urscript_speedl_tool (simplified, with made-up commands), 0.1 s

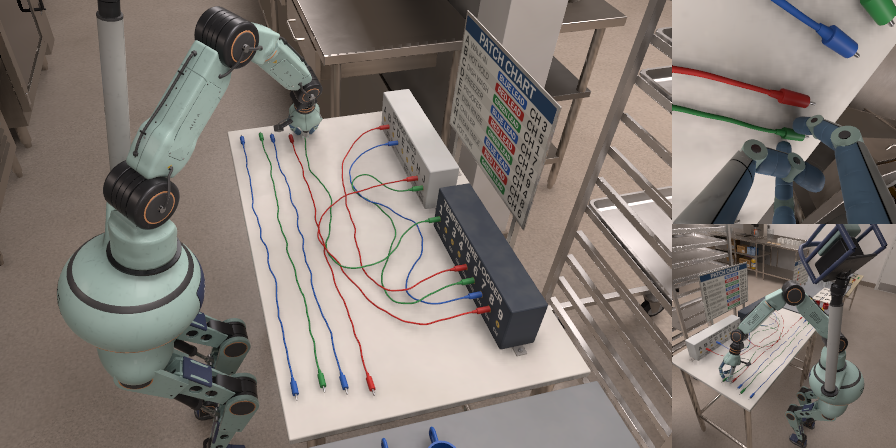R -89 1025 1487, -5 91 42, -11 -42 90, 29, tips 0 28 103, 17 10 147, -17 10 146. Base. Camera 1037, 0 68 73, 100 0 0

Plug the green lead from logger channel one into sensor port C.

speedl(in_tool([0.000, 0.000, 0.000, 0.00, 0.00, 0.00]), a=5)
rq_move(236)
set_thumb([0.000, 0.000, 0.000])
set_index([-0.081, -0.045, -0.045])
set_middle([0.079, -0.044, -0.044])
set_base([0.000, 0.000, 0.00])
